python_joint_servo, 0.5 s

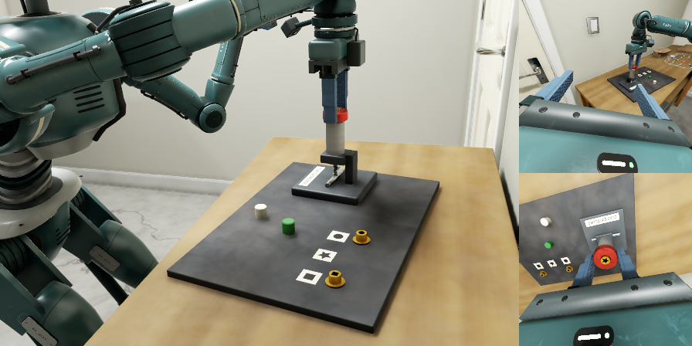R joints 105 12 -90 56 -80 100 -117, 569 -77 148, 1 -1 -100, 30 95 0, 40. L joints 34 30 30 118 -91 89 -34, 452 294 269, 66 -75 -8, -73 -63 -26, 110. Torso joints 292. Base. Camera 591 -880 380, -17 91 -39, 98 16 -6
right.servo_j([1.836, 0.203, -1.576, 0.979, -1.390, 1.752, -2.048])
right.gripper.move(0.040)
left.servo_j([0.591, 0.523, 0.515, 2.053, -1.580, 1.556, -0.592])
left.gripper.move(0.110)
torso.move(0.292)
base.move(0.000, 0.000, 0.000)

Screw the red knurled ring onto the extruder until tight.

right.servo_j([1.853, 0.208, -1.609, 0.988, -1.360, 1.731, -0.980])
right.gripper.move(0.035)
